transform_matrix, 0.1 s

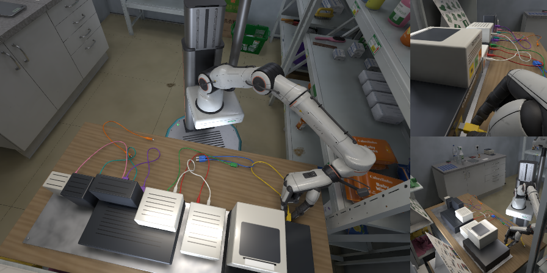R 765 122 48, 49 -29 -82, -46 -89 3, 1, tips 21 52 176, 22 83 178, 10 64 89, -14 61 79, -31 59 72. Base. Camera 866 -269 810, -54 18 -82, 23 97 5
matrix: 0.741 -0.459 0.490 0.765 -0.361 -0.888 -0.285 0.122 0.566 0.034 -0.823 0.048; gripper: 0.001; thumb: 0.021 0.052 0.176; index: 0.022 0.083 0.178; middle: 0.010 0.064 0.089; ring: -0.014 0.061 0.079; little: -0.031 0.059 0.072
base: 0.000 0.000 0.000

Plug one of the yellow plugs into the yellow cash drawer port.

matrix: 0.739 -0.459 0.492 0.768 -0.361 -0.888 -0.286 0.121 0.568 0.034 -0.822 0.048; gripper: 0.000; thumb: 0.025 0.072 0.169; index: 0.026 0.060 0.169; ring: -0.015 0.061 0.079; little: -0.030 0.059 0.072
